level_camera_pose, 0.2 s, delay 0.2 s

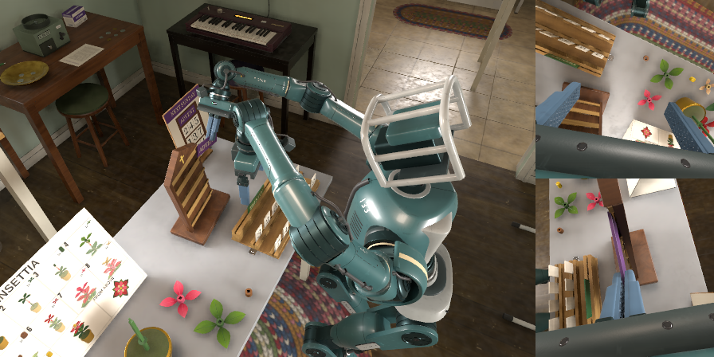R -184 829 963, -24 80 -54, -91 0 41, 3. L -39 722 664, 0 100 0, -28 0 -96, 110. Base. Camera 1893, 0 73 68, 100 0 0
R454707491476580446409500541003 L490681416500600500472500404110 B500500500

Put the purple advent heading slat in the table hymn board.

R453709489476581447409500541020
